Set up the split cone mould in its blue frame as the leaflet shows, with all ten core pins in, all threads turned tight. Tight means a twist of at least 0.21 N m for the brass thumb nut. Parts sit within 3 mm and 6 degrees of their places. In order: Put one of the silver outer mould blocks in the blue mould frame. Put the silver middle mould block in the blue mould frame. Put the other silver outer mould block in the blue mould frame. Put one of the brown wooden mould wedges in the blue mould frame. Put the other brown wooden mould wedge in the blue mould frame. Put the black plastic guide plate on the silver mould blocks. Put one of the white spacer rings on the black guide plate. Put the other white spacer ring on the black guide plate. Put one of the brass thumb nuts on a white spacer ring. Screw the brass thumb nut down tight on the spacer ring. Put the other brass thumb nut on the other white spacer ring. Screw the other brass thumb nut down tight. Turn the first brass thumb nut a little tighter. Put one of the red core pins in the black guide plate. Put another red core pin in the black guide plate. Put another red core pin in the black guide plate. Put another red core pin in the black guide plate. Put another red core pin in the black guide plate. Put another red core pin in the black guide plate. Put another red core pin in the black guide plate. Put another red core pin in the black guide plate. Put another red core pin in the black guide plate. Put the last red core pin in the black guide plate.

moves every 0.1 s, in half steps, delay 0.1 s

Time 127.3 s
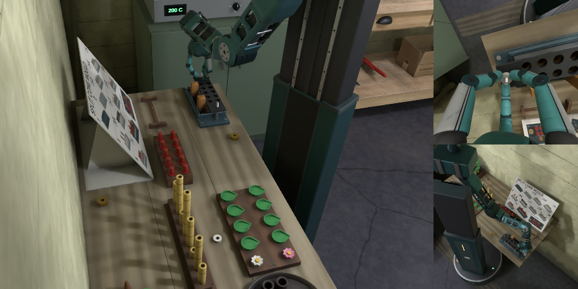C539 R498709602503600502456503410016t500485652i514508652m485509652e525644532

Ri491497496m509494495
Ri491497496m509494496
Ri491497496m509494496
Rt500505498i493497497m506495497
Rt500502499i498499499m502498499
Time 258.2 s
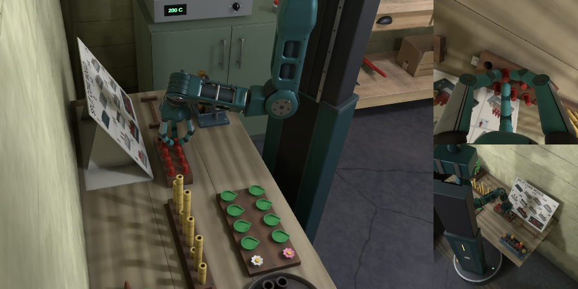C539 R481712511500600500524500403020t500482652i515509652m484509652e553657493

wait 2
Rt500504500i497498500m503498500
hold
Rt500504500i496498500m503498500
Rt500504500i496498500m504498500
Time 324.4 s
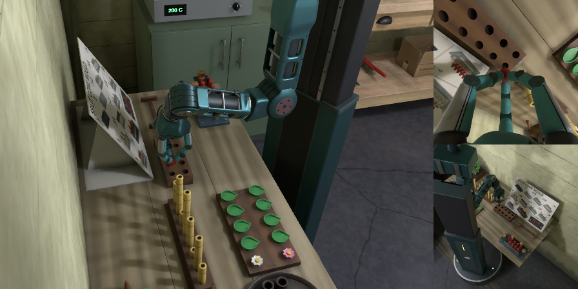C539 R481698480500600500547500412002t500490651i507504650m492504651e549658493

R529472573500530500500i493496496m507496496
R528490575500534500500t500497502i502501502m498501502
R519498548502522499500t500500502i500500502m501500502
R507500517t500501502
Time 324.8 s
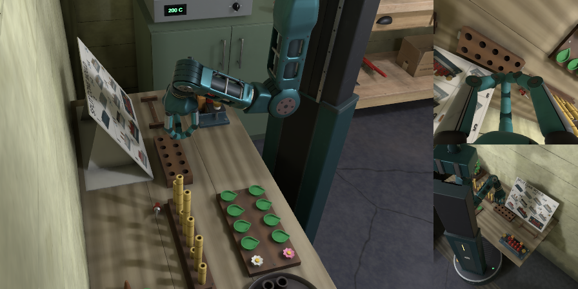C539 R487692495500600499525499403002t500490651i507504651m492504651e553657494

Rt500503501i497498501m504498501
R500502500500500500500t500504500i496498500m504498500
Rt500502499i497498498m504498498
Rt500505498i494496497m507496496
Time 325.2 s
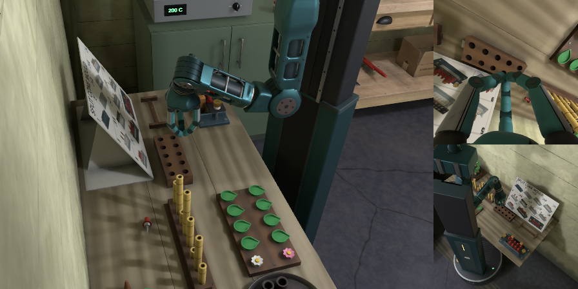C539 R487692495500600500525500403000t500491653i507504654m493504654e553657494

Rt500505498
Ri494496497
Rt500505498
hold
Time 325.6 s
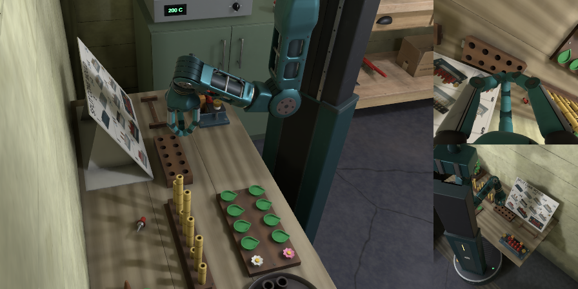C539 R487692495500600500525500403000t500492653i507504653m493504654e553657494

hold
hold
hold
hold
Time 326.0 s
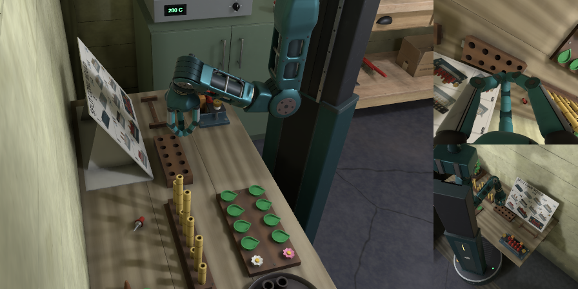C539 R487692495500600500525500403000t500492653i507504653m493504654e553657494

Rt500498500i500500499m501499499
Rt500481506i518510506m482510506
Rt500449506i544525506m455526506
Rt500437500i559534499m441534499
Rt500454496i546527495m455526495
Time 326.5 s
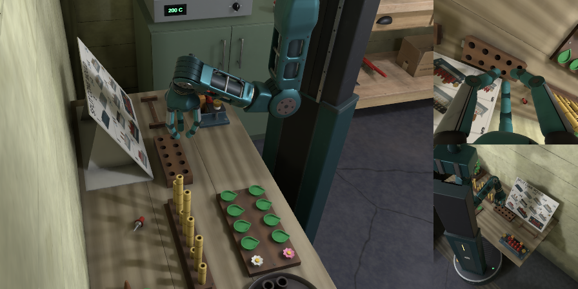C539 R487692495500600500525500403066t500457660i534520660m465520661e553657494

Rt500474494i528516492m474515493
Rt500486496i512507495m487507495
Rt500491497
Rt500494498
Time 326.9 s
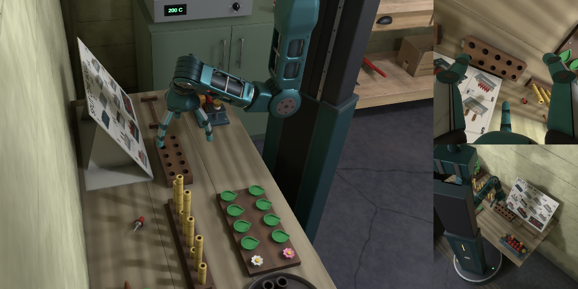C539 R487692495500600500525500403148t500418654i572541653m429541654e553657494

hold
R501500502t500505500i498499500m501499500
R498490494500492500500t500513500i493496500m506496500
R494480480500482500500t500513500i489494500m510494500
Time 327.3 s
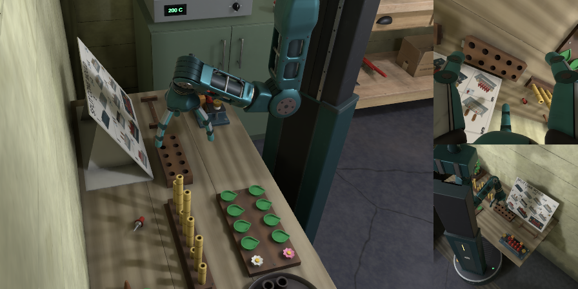C539 R487691495500600500525500403148t500418653i571541653m428541653e552657494

R487490463500468500500t500510500i490494500m509495500
R479510449500458500500t500506500i490494500m509495500
R473522441498450501500t500505500i490494500m509495500
R473524436498446501500t500505500i490494500m509495500
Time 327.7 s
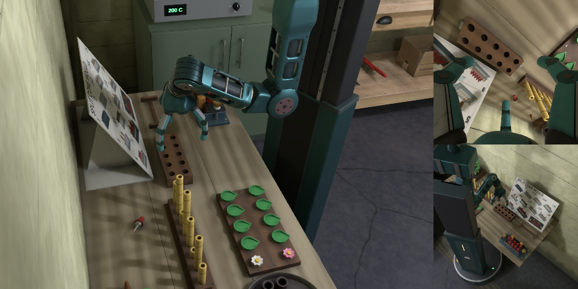C539 R482691486500600501550500413119t500431653i558533653m441534653e550658493

R472524434498446501500t500506500i490494500m509495500
R472522434498444501500t500507500i490494500m509495500
R473524436498444501500t500508500i490494500m509495500
R473524436498446501500t500508500i490494497m510494500
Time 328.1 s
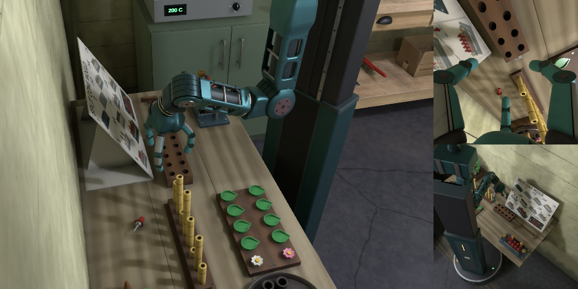C539 R476696471500600501581500442096t500439653i545526653m452528653e547657491

R473524436498446501500t500508500i490494492m510494498
R474524435498444501500t500508500i490494488m510494493
R474524435498444501500t500509499i489494487m510494487
R474526438498444501500t500512494i490494491m510494486
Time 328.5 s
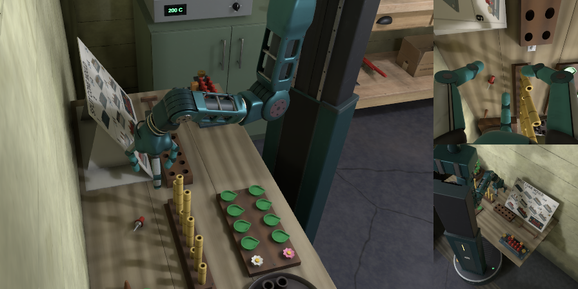C539 R470701456500600501598500481068t500450653i531518643m465520648e542657488

R476538444498446501500t500512490i492495496m510495491
R479552452498448501500t500511488i497499499m509495496
R487560470498460501500t500512490i497498500m502499499
R494562487498476501500t500509493m503498499
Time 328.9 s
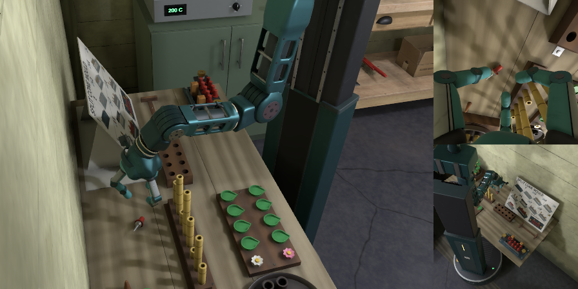C539 R464710444500600501598500521042t500465641i523513636m477514637e538656485

R500554500497488499500t500507497
R502538503t500504500m501500500
R502520503t500495503i497498498m503498498
Rt500493501i501500500m501499500
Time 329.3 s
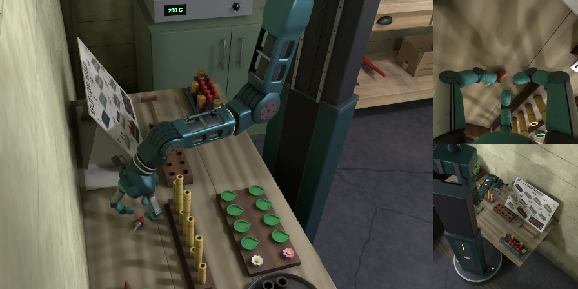C539 R464720443500600500596500529034t500474637i521512636m478513636e537656485

Rt500501498i501500500
Rt500506497i500500501
Rt500508497i496498498m503498498
Rt500499500i501500500m500500501
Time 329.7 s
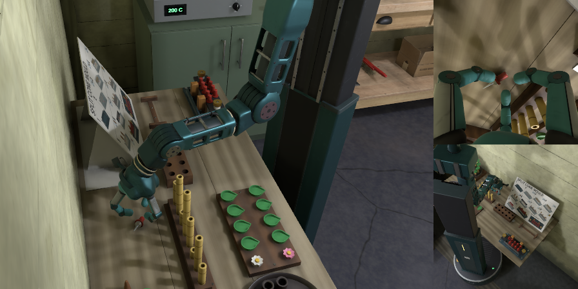C539 R464721443500600500596500529033t500474636i520512636m479512636e537656485

Rt500499501m500500501
R502500503t500500501m498501501
hold
Rt500502500
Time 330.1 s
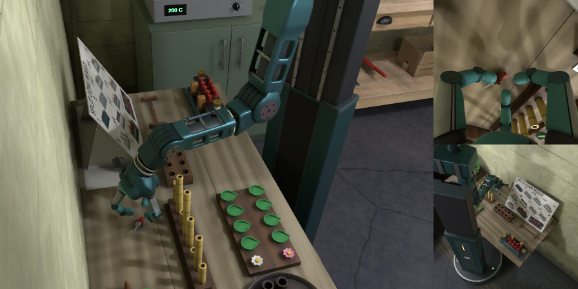C539 R464721443500600500596500529033t500474636i521512636m479512637e537656485

hold
hold
R504518502501502502500
R502534503
R501534502
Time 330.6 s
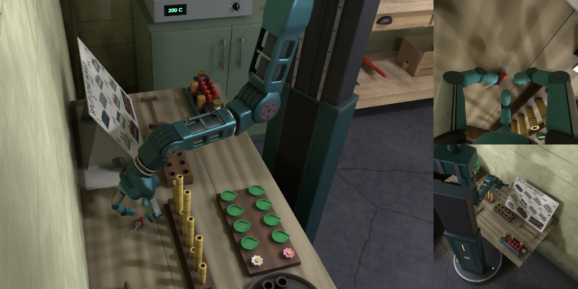C539 R464723443500600500596500528033t500476636i521512636m479512637e537656485

R501524502500500500500
R503512501
R501504502
hold
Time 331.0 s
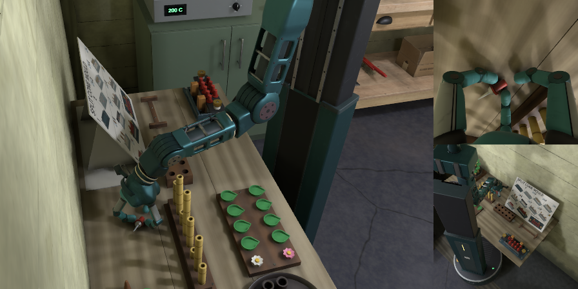C539 R464728443500600500596500528032t500476636i521512636m479512637e537656485

hold
Rt500503500i498499500m502499500
Rt500505500i496498500m504497500
hold
Rt500504500i496498500m504497500
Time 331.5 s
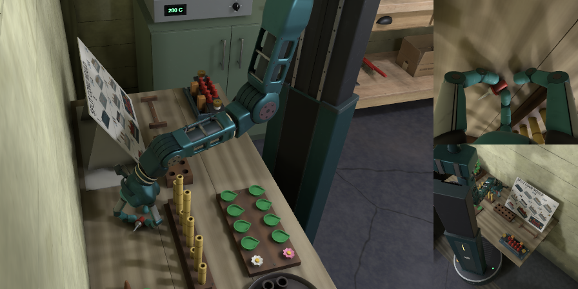C539 R464728443500600500596500528026t500479636i519511636m481511637e537656485

Rt500503500i496498500m504497500
Rt500503500i496498500m504497500
Rt500504500i496498500m505497500
Rt500504500i496498500m505497500
